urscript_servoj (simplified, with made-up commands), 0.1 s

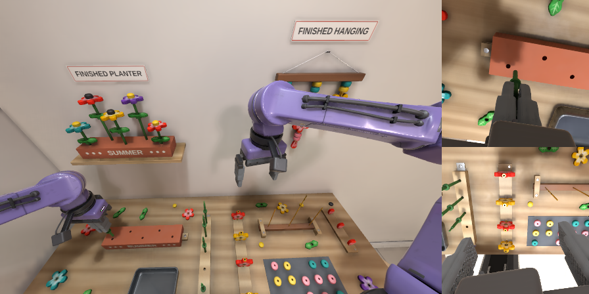R joints 151 49 60 117 -13 -112 94, 384 -179 324, 0 0 -100, 0 -100 0, 94. L joints 146 59 27 116 -46 -83 51, 447 310 132, 0 -1 -100, -20 -98 1, 6. Torso joints 712. Base. Camera 135 -19 642, 78 -18 -60, -22 -97 0
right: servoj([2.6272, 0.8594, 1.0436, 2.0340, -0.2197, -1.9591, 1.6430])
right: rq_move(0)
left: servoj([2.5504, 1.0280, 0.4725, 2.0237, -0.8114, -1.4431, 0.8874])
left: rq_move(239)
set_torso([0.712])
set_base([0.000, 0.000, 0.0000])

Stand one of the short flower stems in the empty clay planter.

right: servoj([2.6279, 0.8596, 1.0432, 2.0343, -0.2191, -1.9600, 1.6434])
left: servoj([2.5361, 1.0350, 0.4610, 1.9974, -0.8298, -1.4352, 0.8661])
left: rq_move(255)
set_base([0.000, 0.000, -0.0002])
